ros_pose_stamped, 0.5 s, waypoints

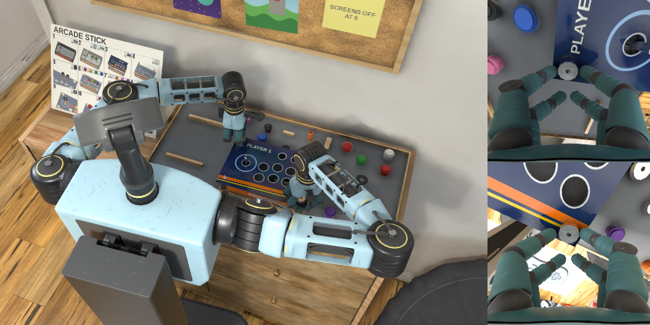R 315 -317 88, 1 0 -100, 41 -91 0, 28, tips 18 -23 131, 19 21 131, -19 11 127, -19 -11 127. L 499 -66 89, 0 0 -100, -100 -7 0, 27, tips 19 21 131, 19 -22 131, -19 -11 127, -19 10 128. Base. Camera -392 -354 1227, 57 17 -81, 26 -96 -1
right_pose: {position: {x: 0.3148, y: -0.3171, z: 0.0882}, orientation: {x: 0.978, y: 0.207, z: 0.003, w: 0.000}}
right_gripper: {position: 0.0280}
right_thumb: {thumb_x: 0.0184, thumb_y: -0.0230, thumb_z: 0.1312}
right_index: {index_x: 0.0186, index_y: 0.0212, index_z: 0.1314}
right_middle: {middle_x: -0.0186, middle_y: 0.0109, middle_z: 0.1272}
right_ring: {ring_x: -0.0186, ring_y: -0.0113, ring_z: 0.1270}
left_pose: {position: {x: 0.4995, y: -0.0664, z: 0.0894}, orientation: {x: 0.730, y: -0.684, z: 0.002, w: 0.000}}
left_gripper: {position: 0.0274}
left_thumb: {thumb_x: 0.0190, thumb_y: 0.0212, thumb_z: 0.1306}
left_index: {index_x: 0.0186, index_y: -0.0224, index_z: 0.1313}
left_middle: {middle_x: -0.0186, middle_y: -0.0107, middle_z: 0.1274}
left_ring: {ring_x: -0.0186, ring_y: 0.0099, ring_z: 0.1275}
base: {forward: 0.0000, left: 0.0000, turn_left: 0.000}

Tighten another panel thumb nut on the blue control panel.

right_pose: {position: {x: 0.3359, y: -0.3287, z: 0.0886}, orientation: {x: 0.623, y: 0.782, z: 0.002, w: 0.001}}
right_thumb: {thumb_x: 0.0184, thumb_y: -0.0220, thumb_z: 0.1312}
right_index: {index_x: 0.0186, index_y: 0.0216, index_z: 0.1313}
right_middle: {middle_x: -0.0186, middle_y: 0.0210, middle_z: 0.1306}
right_ring: {ring_x: -0.0186, ring_y: -0.0203, ring_z: 0.1303}
left_pose: {position: {x: 0.4825, y: -0.0821, z: 0.0889}, orientation: {x: 0.998, y: -0.062, z: 0.001, w: -0.001}}
left_gripper: {position: 0.0270}
left_thumb: {thumb_x: 0.0188, thumb_y: 0.0220, thumb_z: 0.1313}
left_index: {index_x: 0.0186, index_y: -0.0219, index_z: 0.1303}
left_middle: {middle_x: -0.0186, middle_y: -0.0219, middle_z: 0.1308}
left_ring: {ring_x: -0.0186, ring_y: 0.0212, ring_z: 0.1309}
base: {forward: 0.0000, left: -0.0001, turn_left: 0.000}
